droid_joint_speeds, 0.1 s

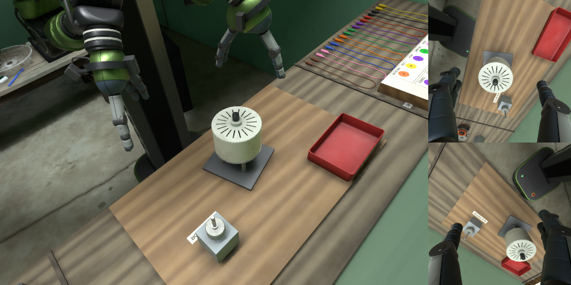R joints -16 -3 125 -29 -92 -140, 457 -170 297, 0 0 -100, -84 54 0, 126, tips 0 -75 146, 12 74 147, -12 74 147. L joints -22 4 119 -28 -93 -142, 489 110 307, 0 0 -100, 90 43 0, 126, tips 0 75 145, 12 -74 147, -12 -74 147. Torso joints 806. Base. Camera 905 -223 658, -59 30 -75, 56 82 -11

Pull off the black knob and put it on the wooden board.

[-0.01, -0.02, 0.03, -0.01, -0.01, 0.01, 0.00, 0.000, 0.000, 0.000, 0.000, 0.000, 0.000, 0.000, 0.000, 0.000, 0.00, -0.02, 0.03, 0.00, -0.01, 0.00, 0.00, 0.000, 0.000, 0.000, 0.000, 0.000, 0.000, 0.000, 0.000, 0.000, 0.000, 0.048, -0.240, 0.36]
